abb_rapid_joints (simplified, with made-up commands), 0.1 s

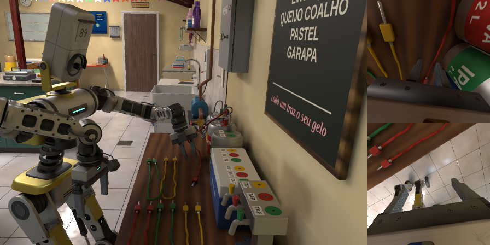R joints -29 121 24 126 108 -68 46, 344 -290 102, 0 0 -100, 0 -100 0, 110. L joints 57 47 -53 107 57 -87 144, 511 206 61, 40 -10 -91, 91 12 39, 32. Torso joints 409. Base. Camera 768 -912 553, -24 93 -28, 97 26 2
T_ROB_R: MoveAbsJ [-29.2,121.3,24.0,125.7,108.0,-67.6,46.5], v10, fine, tool0;
T_ROB_R: g_MoveTo 110.0;
T_ROB_L: MoveAbsJ [56.8,46.6,-52.9,107.2,57.3,-87.2,144.4], v10, fine, tool0;
T_ROB_L: g_MoveTo 32.4;
Set_torso [408.6];
Set_base [0.0,0.0,0.0];

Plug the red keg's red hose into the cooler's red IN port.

T_ROB_R: MoveAbsJ [-29.1,121.3,24.1,125.7,108.1,-67.8,46.5], v10, fine, tool0;
T_ROB_L: MoveAbsJ [59.1,40.9,-52.4,101.3,62.2,-86.6,146.0], v300, fine, tool0;
T_ROB_L: g_MoveTo 36.4;
Set_torso [407.8];
